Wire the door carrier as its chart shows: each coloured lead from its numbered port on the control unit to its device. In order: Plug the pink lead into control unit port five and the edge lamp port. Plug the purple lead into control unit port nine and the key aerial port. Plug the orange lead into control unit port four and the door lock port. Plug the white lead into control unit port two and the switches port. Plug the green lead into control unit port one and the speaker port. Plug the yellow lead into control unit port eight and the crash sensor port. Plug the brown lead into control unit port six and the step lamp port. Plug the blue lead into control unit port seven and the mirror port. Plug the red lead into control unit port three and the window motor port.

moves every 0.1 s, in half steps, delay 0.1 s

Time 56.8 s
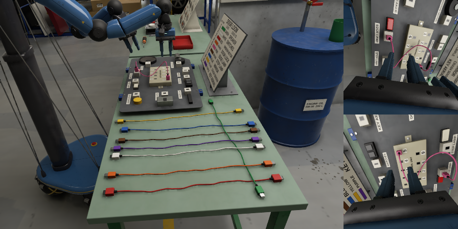C534 R491611554500600500400500496032e416571535 L449610574530595505595470503032e368588607

B502496499
B506490497
B510484495
B514478493
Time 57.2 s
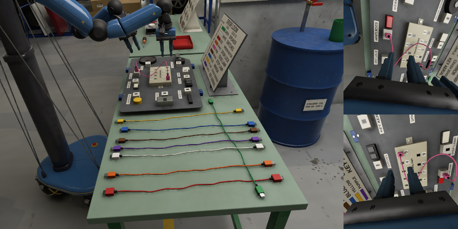C534 R493611552500600499400500497032e417571533 L450610572530595505595469503032e370588605

B518472491
B521466489
B523461488
B526457487
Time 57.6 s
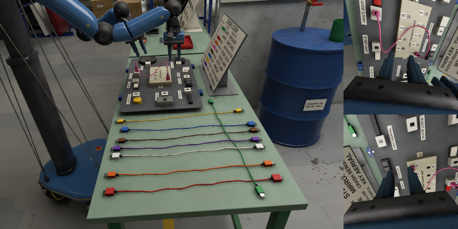C534 R505611531500600500400500500032e429571515 L463610553530595504595470500032e384588589

B528454486
B529451485
B531449484
B532447483
